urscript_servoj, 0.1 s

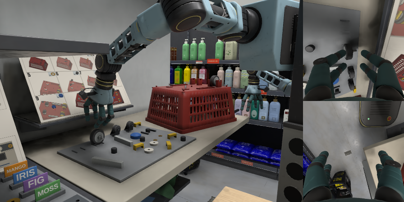R joints -11 15 7 126 18 -115 -86, 334 -301 47, 0 0 -100, 0 100 0, 112, tips 19 -66 131, 19 66 131, -19 66 131, -19 -66 131. L joints 80 112 -105 99 -93 45 9, 330 618 100, 33 12 -94, 88 33 35, 33, tips 19 25 131, 19 -25 131, -19 -25 131, -19 25 131. Torso joints 741. Base. Camera -444 859 303, 84 -52 -17, -52 -85 0
servoj([-0.1996, 0.2639, 0.1221, 2.1922, 0.3110, -2.0013, -1.5086]) # right
rq_move(0) # right
set_thumb([0.019, -0.066, 0.131]) # right
set_index([0.019, 0.066, 0.131]) # right
set_middle([-0.019, 0.066, 0.131]) # right
set_ring([-0.019, -0.066, 0.131]) # right
servoj([1.3948, 1.9500, -1.8359, 1.7291, -1.6313, 0.7798, 0.1647]) # left
rq_move(179) # left
set_thumb([0.019, 0.025, 0.131]) # left
set_index([0.019, -0.025, 0.131]) # left
set_middle([-0.019, -0.025, 0.131]) # left
set_ring([-0.019, 0.025, 0.131]) # left
set_torso([0.741])
set_base([0.000, 0.000, 0.0000])

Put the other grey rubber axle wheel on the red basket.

servoj([1.3929, 1.9492, -1.8346, 1.7354, -1.6380, 0.7797, 0.1746]) # left
rq_move(180) # left
set_thumb([0.019, 0.024, 0.131]) # left
set_middle([-0.019, -0.024, 0.131]) # left
set_ring([-0.019, 0.024, 0.131]) # left
set_base([0.000, 0.000, -0.0005])
